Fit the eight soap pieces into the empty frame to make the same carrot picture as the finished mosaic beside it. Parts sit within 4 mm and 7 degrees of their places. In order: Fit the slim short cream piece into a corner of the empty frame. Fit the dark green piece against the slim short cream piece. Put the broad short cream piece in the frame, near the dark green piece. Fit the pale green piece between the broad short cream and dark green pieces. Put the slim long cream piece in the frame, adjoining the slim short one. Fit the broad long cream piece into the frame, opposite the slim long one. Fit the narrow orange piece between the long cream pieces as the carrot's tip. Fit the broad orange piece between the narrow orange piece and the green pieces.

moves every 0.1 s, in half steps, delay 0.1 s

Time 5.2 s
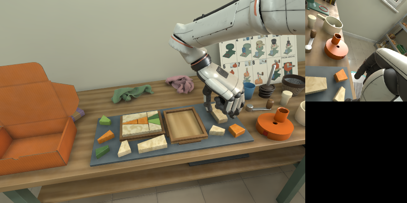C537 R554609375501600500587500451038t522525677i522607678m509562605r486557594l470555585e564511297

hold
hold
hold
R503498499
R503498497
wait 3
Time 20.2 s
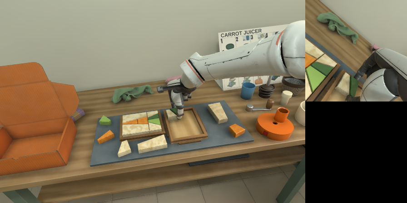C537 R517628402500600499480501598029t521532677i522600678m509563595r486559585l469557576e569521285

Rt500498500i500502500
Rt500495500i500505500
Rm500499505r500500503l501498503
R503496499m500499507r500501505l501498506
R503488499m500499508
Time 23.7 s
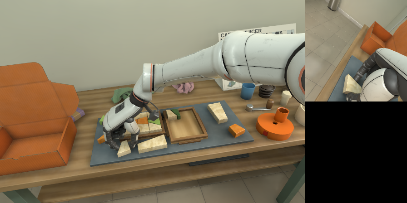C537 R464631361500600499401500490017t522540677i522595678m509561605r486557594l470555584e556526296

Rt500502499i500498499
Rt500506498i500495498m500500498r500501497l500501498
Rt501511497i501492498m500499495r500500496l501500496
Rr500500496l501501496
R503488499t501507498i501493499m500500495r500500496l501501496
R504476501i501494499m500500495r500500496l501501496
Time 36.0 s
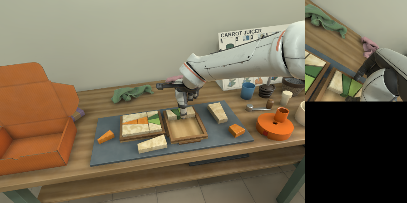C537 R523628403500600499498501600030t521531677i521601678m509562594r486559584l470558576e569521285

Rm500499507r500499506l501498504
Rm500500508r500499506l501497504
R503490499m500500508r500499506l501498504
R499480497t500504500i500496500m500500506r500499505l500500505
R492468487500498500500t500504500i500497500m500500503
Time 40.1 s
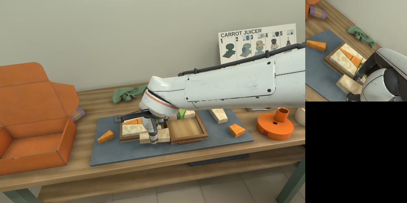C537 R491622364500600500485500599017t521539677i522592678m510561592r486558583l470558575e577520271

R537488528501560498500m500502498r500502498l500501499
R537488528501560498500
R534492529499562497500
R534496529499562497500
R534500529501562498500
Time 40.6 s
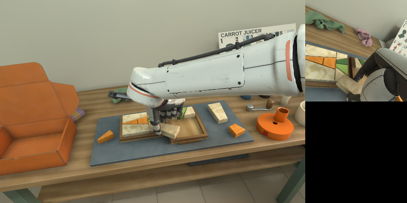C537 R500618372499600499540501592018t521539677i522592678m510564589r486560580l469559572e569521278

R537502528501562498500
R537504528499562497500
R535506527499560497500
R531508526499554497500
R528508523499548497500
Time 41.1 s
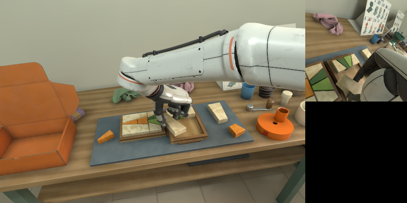C537 R510619380499600500586501551018t521539677i522592678m510564589r486560580l469559572e555525291

R520510516499534497500
R514508509501520498500
R508504503
R504500499500502500500
hold
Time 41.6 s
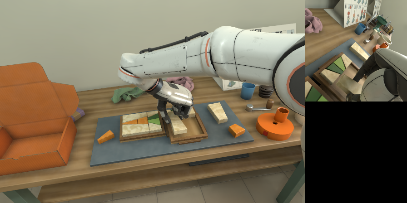C537 R513621383500600500595500530018t521539677i522592678m510564589r486560580l469559572e552527296

hold
R501504503496504499500
R500510506494508498500
R502516507
R501516503
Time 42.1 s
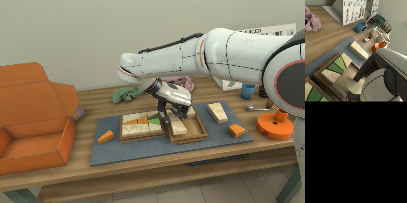C537 R513623384501600497596500527018t521539677i522592678m510564589r486560580l469559572e550528299

R503514499500500500500
R501512498
R501510498
R501510496t501514497i501487497r500501499
R501506496t500505499i500496499
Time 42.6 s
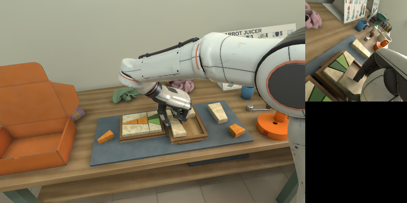C537 R513627384501600497596499526018t521539677i522592678m510564589r486560580l469559572e549529300

R499502497t500499500i500501500r500499500
Rt500499500r500499500
Rt500498500i500501500
Rt500498500i500502500
Rt500494500i500506500m500499502r500500502l500499502
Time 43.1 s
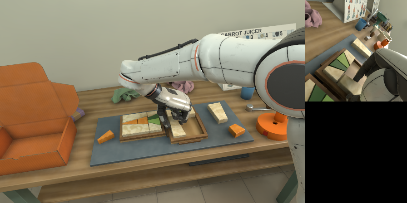C537 R513628384501600497596500527022t521537677i521595678m510564589r486560580l469559573e549529301

Ri500507500m500499508r500499502l500500504
R503494499i500505500m499499508r500498508l501497507
R503486499m499500509r500498506l501499504
R508476501502500501500t500497500i500502500m499500508l501498507
R521466506504502501500t500492500i500507500m500500507r500500503l501498504
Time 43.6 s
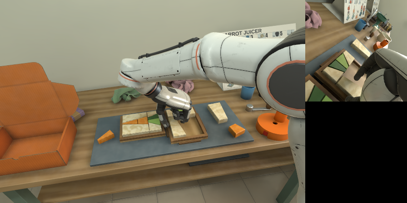C537 R513625384501600498596500527030t521531677i522603679m509562600r486558587l469557580e550529300

R542466513504506501500m500499504r500500503l501498504
R567476522504508501500m500500502r500500503l500500502
R588486532502508501500m500500501r499500503l500500502
R604490537500510500500r499500503
R611496540501512498500r500500503
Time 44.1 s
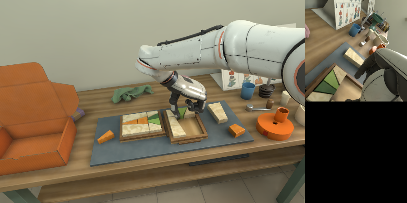C537 R529620390499600500598501521040t521524677i521609679m509562605r486557591l469555584e556526298

R613500541501512498500r500500502
R607504539501510498500
R596508534501510498500
R575514527501508498500
R553516519
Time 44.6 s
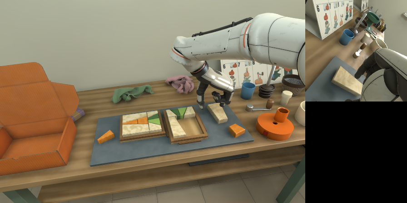C537 R557621401499600499599501511041t521524677i521609679m509562605r486557594l469555585e563526300

R529512508501502496500
R510506501
hold
hold
hold
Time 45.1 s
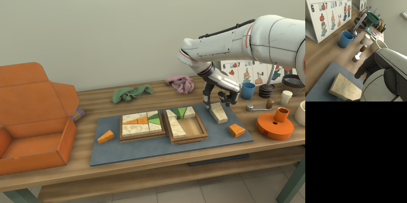C537 R562624403500600499600500510041t521524677i521609679m509562605r486557594l469555585e564526302

R502514501502502501500
R504528501
R502532501
R501524498t500504500i500496500
R501518498t500506500i500494500
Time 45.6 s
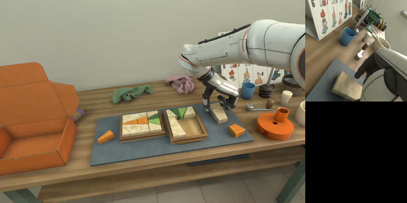C537 R562629403500600500600500509041t521524677i521609679m509562605r486557594l469555585e563527304

R503510499500500500500t500506500i500493500
R503504499t500505500i500493500
Rt500505500i500493500
R501498498t500504500i499493500
Rt501500500i499499499
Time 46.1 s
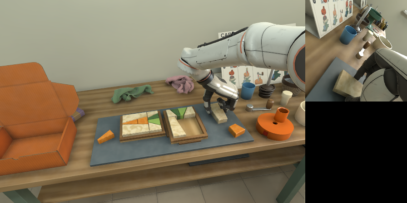C537 R562632403500600500600500509029t521531677i522600679m509562605r486557594l469555585e563528305

Rt501504499i501494498r500500499l501500499
Rt501509498i502490497m500500496r500500496l501501496
Rt500512498i501487498
R501488498i501489498m500500495r500500496l501501496
R501478498500498500500t500510498m500500495r500500496l501501496
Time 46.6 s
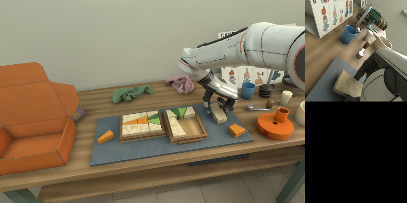C537 R562632403500600500600500509027t521532677i522598678m509562601r486557590l470556581e563528305

R499462496500492500500i501490498r500500496
R496452494500482500500m500500496r500501496l500501497
R489460490500466500500i501491498m500500496r500501496l500501497
R483478488500452500500
R480488484500442500500t501509498m500500496r500501496l500501497
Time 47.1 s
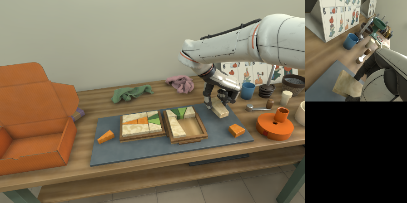C537 R560623402501600499596500528027t521532676i522598678m509562595r486558584l470558576e565525298

R481488482502436501500m500500496l500501497
R479486482502434501500
R479488482501434503500m500502498r499502498l500501498
R478488484501432503500
R478490484502432501500
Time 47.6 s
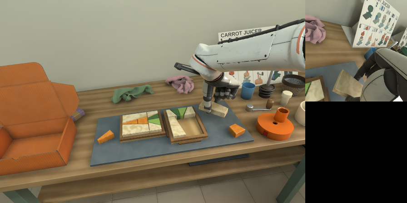C537 R554620398501600499563500578028t521531676i522598678m509563590r486560580l469559572e572521280

R478490484502432501500
R479492482499434502500
R482492485501442503500
R485494488501450503500
R487494489501454503500
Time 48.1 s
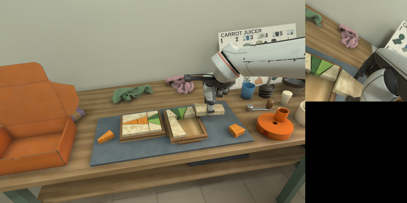C537 R548619394501600500508500600028t521531676i522598678m509564590r486560580l469560572e577520267

R487498489499456502500
R488498492499458502500
R486498491499458504500
R486498491499458504500
R486498491499458502500
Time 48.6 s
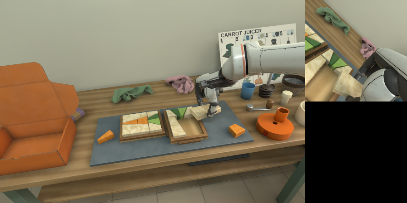C537 R544618391501600499464501593028t521531676i522598678m509564590r486560580l469560572e577520266

R486500491501456503500
R485500488499454504500
R483500488499448504500
R481500487499442502500
R479502486499438502500
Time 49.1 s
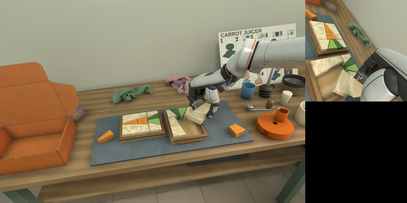C537 R540619389501600501429500571028t521531676i522598678m509564590r486560580l469560572e576520270

R478502486497434501500
R476504485497432501500
R478506486497436503500
R481506487495442502500
R485504488496454501500
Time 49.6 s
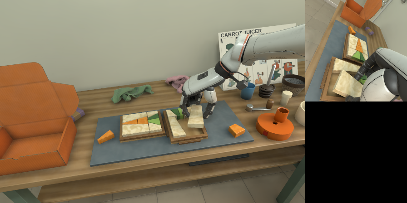C537 R534620385501600501402501518028t521531676i522598678m509564590r486560580l469560572e575521284

R490504492497470501500
R495504496497484501500
R499502497497492501500
hold
hold
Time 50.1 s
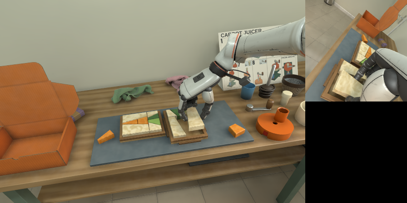C537 R532621384500600500400500497028t521532676i522598678m509564590r486560580l469560572e574523292

R501496498
Rt500510499m500500499r500501499
hold
hold
R501496498
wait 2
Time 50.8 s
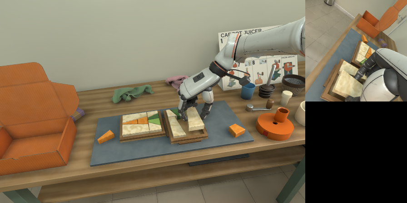C537 R531621384500600500400500497028t521532677i522598678m509564589r486561579l469560572e574522292

hold
R501504496500504500500
R502510494500506500500
R503514497
R503516499
R501514498
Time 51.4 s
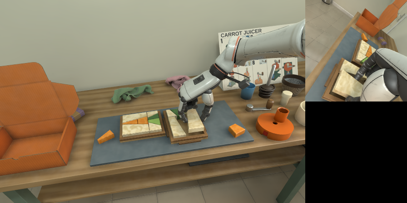C537 R532624383500600500400500500028t521532677i522598678m509564589r486561579l469560572e574522292

R501512498
R503510499
R503512499t500507499i501493499
Rt500502500i500498500
R503502497t500499500i500501500
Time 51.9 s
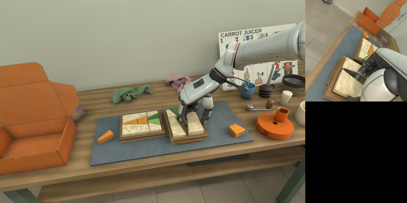C537 R532628383500600499400500500029t521531677i522599678m509564589r486561579l469560572e574523294

Rt500499500i500501500
Rt500498500i500502500
Rt500498500i500502500
Rt500495500i500506500m500499503r500499502l500499502
Ri500506500m500499508
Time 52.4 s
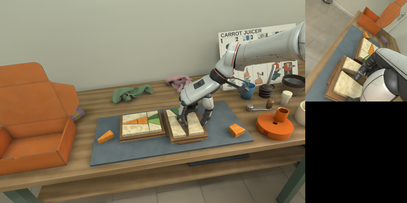C537 R532628383500600500400500500033t521529677i521601678m509564589r486561579l469560572e574523293

R500496500t501498500m500497511r500497509l501497507
R501486498m500498510r500498506l502496506
R497476497500504500500t501497500i500503500m500500508r500496506l501498507
R486466497500512500500t500492500i500509500m500501505r500498505l501499505
R472466496500522500500t500491500i500509500l500501504
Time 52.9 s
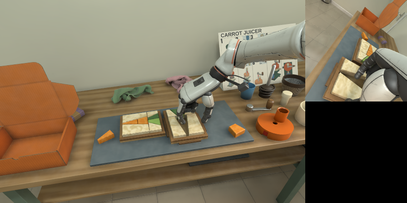C537 R530623383500600500400500504042t521523677i521610678m509562604r486556589l469556581e574522291

R453478494502538501500m500500502l501500503
R439488493501548503500r500501502
R435492492501550503500r500501502
R435494492502550501500r500501502l500500501
R441496494502548501500
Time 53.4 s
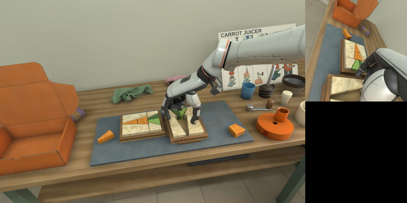C537 R517620382501600499408501540051t521517677i521616678m509562606r486557593l470556584e573521281

R449496494504542501500
R453496494504538501500
R455494495504534501500
R457496495501532503500
R460498494501532503500
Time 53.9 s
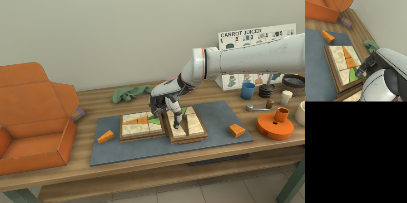C537 R503620381501600499429501571051t521516677i521616678m509562606r486557593l470556585e574520274

R460498494502532501500
R460496494502530501500
R459496496502532501500
R459498496500532500500
R459498496500532500500
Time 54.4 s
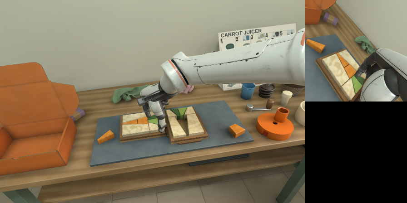C537 R492619380500600500454501589051t521516677i521616678m509562606r486557593l470556585e573520276

R455500495500538500500
R444498495502544501500
R436500496502550501500
R427502495500556500500
R422504493500562500500
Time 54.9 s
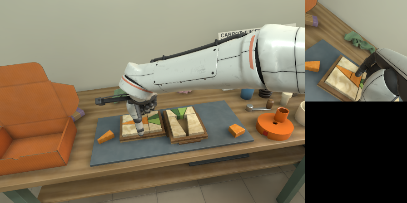C537 R477620379500600500492500600051t521516677i521616678m509562606r486557593l470556585e563522283

R418504492500564500500
R420506492500562500500
R422508491498560499500
R429508491498558499500
R436508494497552501500
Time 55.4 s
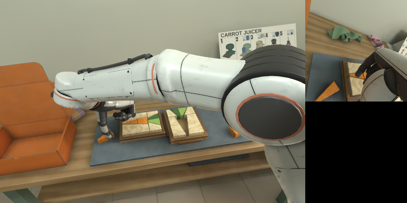C537 R455621377500600501549499587051t521516677i521616678m509562606r486557594l470556585e535533295

R441510494497546501500
R453510494498536499500
R468510495498526499500
R484508498497514501500
R496504499
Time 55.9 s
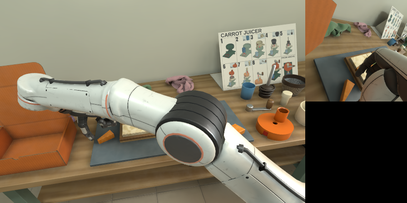C537 R442623376501600501576499565051t521516677i521616678m509562606r486557594l470556585e513554303

R503500499497500501500
hold
hold
hold
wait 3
R501514503500502500500
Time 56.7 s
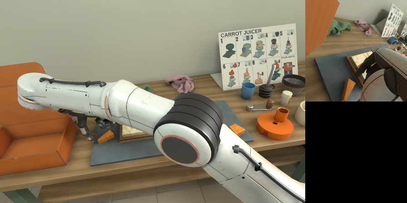C537 R441624376500600500576500564051t521516677i521616678m509562606r486557594l470556585e512555304

R500528506
R501534504
R502524501t500503500i500497500
R501516498t500505500i500495500
R501510498t500505500
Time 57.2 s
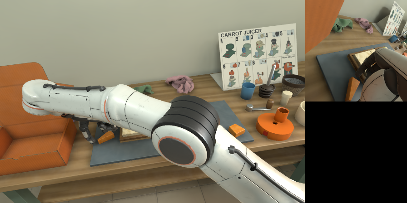C537 R441630377501600499577500564051t521517677i521616678m509562606r486557594l470556585e511557305

R503504499t500504500i500495500
R503500499t500504500i500495500
Rt500504500i500494500
Rt500504500i500494500
Rt500501500i500498500
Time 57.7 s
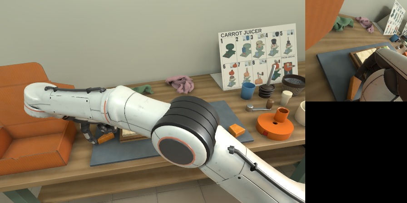C537 R441632377500600500577500564040t521523677i521608678m509562606r486557594l470556585e511557305

Rt500505499i500495499m500500498r500500499l501500499
R503496499t501510498i501491498m500499495r500500496l501500496
R503488499
R504476499i501492499m500500495r500500496l501501496
R517456500502496501500t500507499m500500495r500500496l501501496
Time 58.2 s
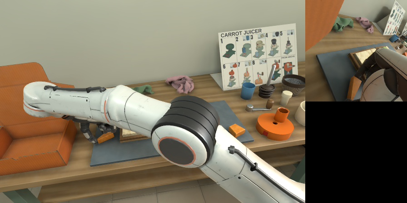C537 R441630376500600499577500564038t522525676i522606678m509561601r486557590l470556581e511557305

R534444500500490500500t500506500i501493500r500500496
R558452499500480500500m500500496r500501496l500500497
R574476501500474500500i500494499m500501496r500501497l500501497
R585486499500472500500r499502498
R596488498500468500500t500506499m500501499l500501499
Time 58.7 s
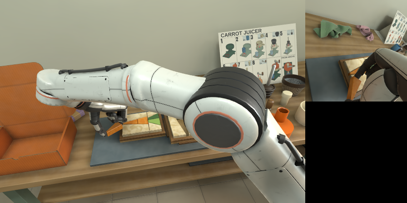C537 R454621377500600500566500575039t521524677i522606678m509562594r486557584l470557576e524542300

R604488499500466500500r499502499
R613490500501462498500r500501500
R617492500503460499500i501495500m500500501
R623494502502460501500
R625496502501460498500l501500501
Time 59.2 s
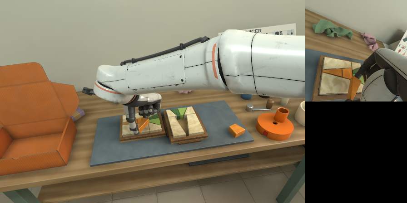C537 R483618377499600500535500594039t521524676i521606678m509562594r486559584l469558576e554524287

R625500500501458498500t500505500
R621504499501458498500
R613506500503462499500
R595506502503470499500
R568506501501478498500
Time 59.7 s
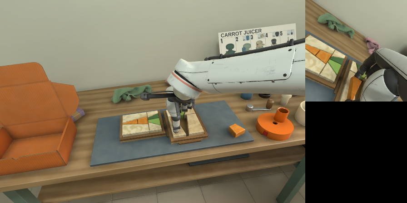C537 R517620378500600500495500600039t521524677i522606678m509562594r486559584l470558576e581521265

R540508502501486498500
R519506500
hold
hold
R502498501
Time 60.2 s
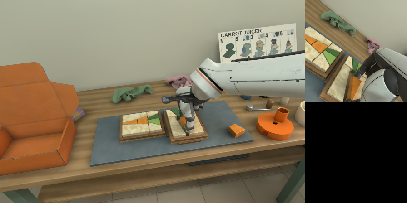C537 R523621378500600500489500599039t521524677i522606678m509562594r486559584l470558576e582521262

hold
R500504500
R496510499503502499500
R498516499
R501516498
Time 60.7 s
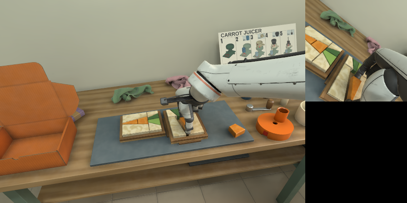C537 R522623378501600501490499599039t521524677i522606678m509562594r486559584l470558576e581521263

R501516498
R501514498
R503512499
R503510499t501504500i500496500
R501506498t500501500i500499500
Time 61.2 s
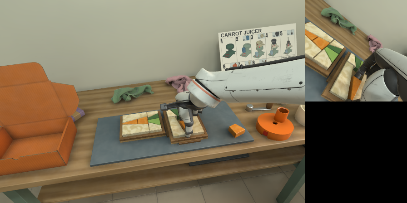C537 R522627378501600501490499599039t521524677i522606678m509562594r486559584l470558576e580521264

R501502498t500499500i500501500
Ri500501500
R503500499t500498500i500502500
Rt500497500i500502500
Rt500494500i500506500m500500502r500500502l500499501
